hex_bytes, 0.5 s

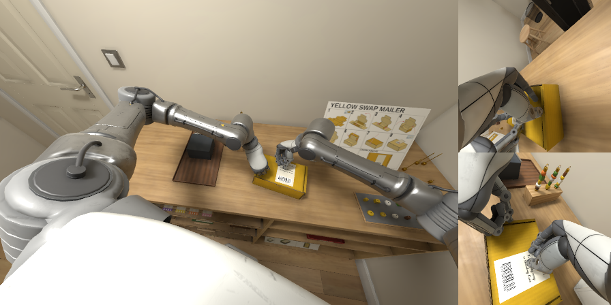R 242 577 381, 4 95 -31, -41 30 86, 10, tips 16 37 134, 25 63 135, 7 63 135, -11 65 131. L 136 579 367, 36 87 32, -31 -21 93, 6, tips 16 -34 134, 17 -66 135, 7 -47 80, -11 -43 71. Base. Head 26 52. Camera 667, 0 79 62, 100 0 0

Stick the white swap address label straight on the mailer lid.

6C262F86E7F87F97FAD8F8008008008008008007F980F802800800800801801800800800800E658008008007FE7EF802800800800800800800800800800800800
